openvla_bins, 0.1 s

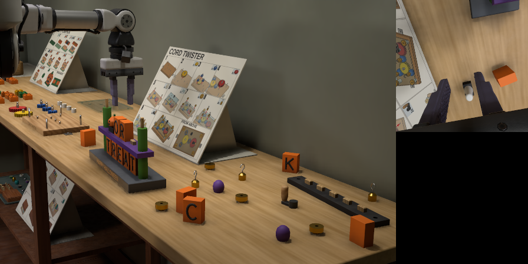R -214 -88 1666, 0 98 22, -87 10 -47, 35. Base. Camera 434, 0 -97 -23

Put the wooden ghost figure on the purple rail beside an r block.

120 129 144 128 127 128 81 128 128 128
